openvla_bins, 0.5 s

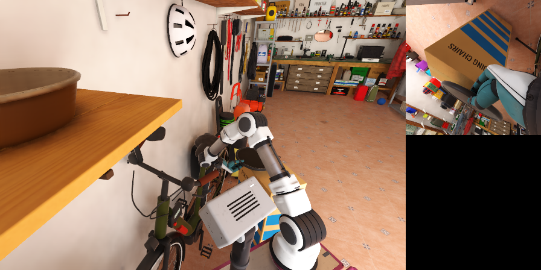R 236 166 1171, 93 -35 11, 25 82 52, 4, tips 15 37 124, 19 56 125, 4 56 123, -12 54 121. Camera 1666, -1 -88 -48

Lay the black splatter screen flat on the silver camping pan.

120 101 106 127 126 124 0 128 128 128 128 127 127 128 128 128 128 128 128
